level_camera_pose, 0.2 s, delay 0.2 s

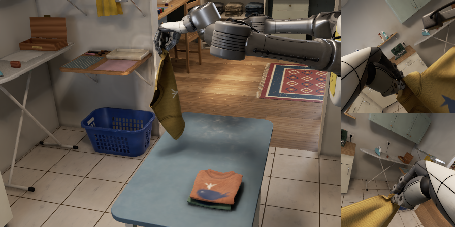R -52 482 1740, -39 91 13, -56 -35 75, 0, tips 17 40 135, 26 54 136, 7 55 136, -11 51 132. L -54 431 1504, -39 91 13, 86 41 -29, 0, tips 17 -41 134, 26 -54 136, 4 -53 135, -11 -51 131. Base. Camera 1703, -2 42 91, 100 5 0
R487620685461591513444465575000t500500500i500500500m500500500r500500500 L487608626461591513586541471000t500500500i500500500m500500500r500500500 B500500500

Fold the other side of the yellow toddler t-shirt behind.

R480622691447583518460457581000t505541479i493478489m499488493r500501500 L474610632448583518573554459000t505462481i493523488m502510495
